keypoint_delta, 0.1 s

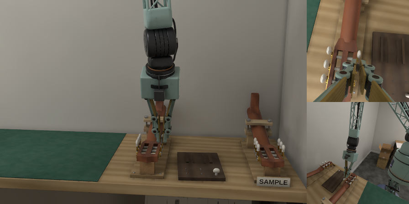R 31 391 1348, 4 94 34, 99 0 -10, 8. Camera 513, 0 20 98, 100 -1 0

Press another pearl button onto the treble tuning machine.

R500501500508501500492501501
